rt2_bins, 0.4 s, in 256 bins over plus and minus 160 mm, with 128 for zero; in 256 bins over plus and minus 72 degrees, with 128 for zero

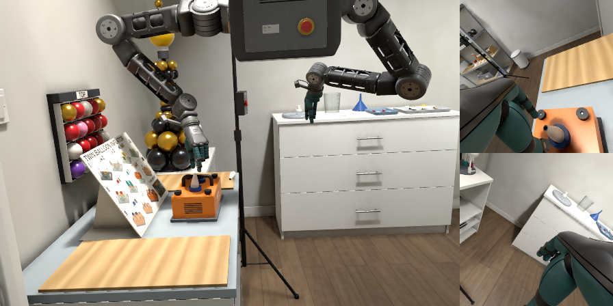R 370 -139 254, 0 0 -100, 100 -1 0, 96, tips 15 -12 123, 21 106 124, 4 106 125, -13 107 122. L -64 307 171, 0 1 -100, 85 52 0, 23, tips 15 -20 125, 15 -73 126, 6 -43 72, -10 -41 63. Base. Camera -1239 100 476, 97 7 -22, 6 -100 -6

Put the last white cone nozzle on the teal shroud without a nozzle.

0 128 128 128 128 128 128 0 128 128 128 128 128 128 128 128 128 128 128 128 189 113 121 122 114 144 193 128 128 128 128 128 128 128 128 129 128 128 129 128 128 128
